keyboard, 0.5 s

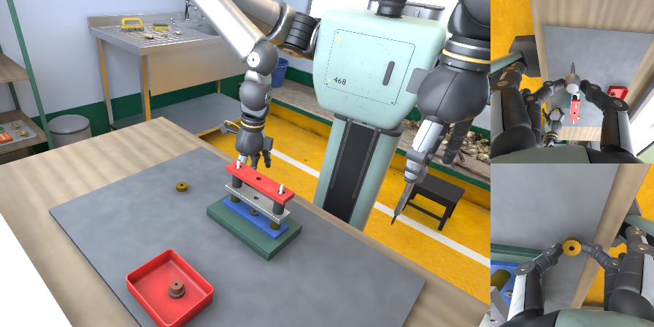R 47 496 711, 0 100 0, 48 0 88, 24, tips 0 -23 145, 23 85 142, 0 20 146, -23 85 142. L 275 237 392, -1 100 0, -69 -1 -73, 20, tips 0 20 144, 23 -78 145, 0 -18 146, -23 -78 145. Base. Camera 532, 5 54 84, 100 -8 0

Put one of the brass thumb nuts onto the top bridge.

R> d5 r89 s23 q52 x14 thumb 0 -2 1 middle 0 4 1 ring 0 -3 1 L> x15
